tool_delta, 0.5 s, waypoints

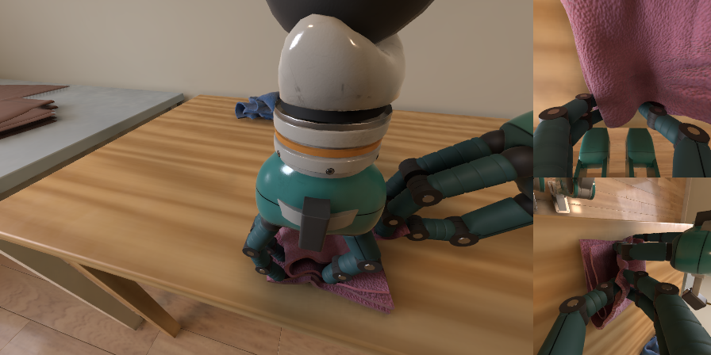R 125 150 118, -65 74 18, -72 -67 18, 0, tips 0 -9 146, 12 5 148, -12 6 147. L 41 208 99, 4 100 -2, 97 -5 -25, 39, tips 0 29 145, 12 -26 146, -12 -26 146. Base. Head 14 39. Camera 230, 0 63 78, 100 0 0

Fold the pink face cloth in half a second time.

R491498496500500500500t500512494i500490496m500491496 L500500503504500500501t500501501i500500501m500500501 B500500500 E500500
